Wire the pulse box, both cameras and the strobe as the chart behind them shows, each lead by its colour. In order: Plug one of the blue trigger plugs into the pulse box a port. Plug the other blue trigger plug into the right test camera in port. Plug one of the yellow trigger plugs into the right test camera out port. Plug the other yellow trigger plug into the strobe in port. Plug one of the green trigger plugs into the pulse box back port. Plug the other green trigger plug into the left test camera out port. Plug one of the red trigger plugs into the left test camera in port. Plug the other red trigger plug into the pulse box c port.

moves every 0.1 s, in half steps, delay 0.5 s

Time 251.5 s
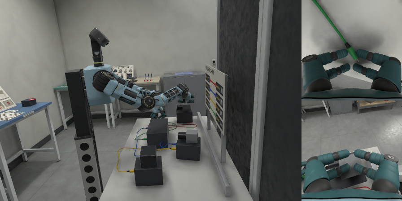C515 R560609623523560576596500471007t519488609i519512609m481512609r481488609e486583535 L502650632498600503407500464016t519516608i519485608m481489608r481510608e443584676

L507468477498500498500m500499501r500501501
L510468467494500497500
L513468459493500495500t500501501i500500501
L515470458491502495500i500500501
L513474463491502495500
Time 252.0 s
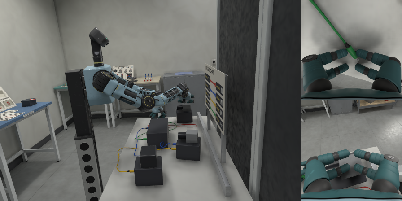C515 R560609623523560576596500471007t519488609i519512609m481512609r481488609e486583535 L502649632498600503407500464015t519515608i519484609m481485608r481515608e443584676

L507484477
hold
hold
hold
L502502502500472500500
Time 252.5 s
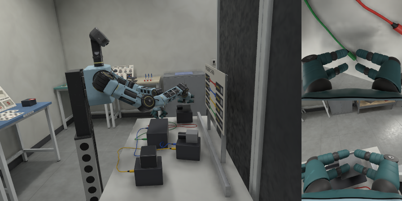C515 R560609623523560576596500471007t519488609i519512609m481512609r481488609e486583535 L505643625501600500407500464015t519516609i519484609m481485609r481516609e446583674

L505502507500446500500
L509504509500426500500e499508492
L509504509500422500500e499508492
L509504509500420500500e499510490
L509504509500424500500e499512490
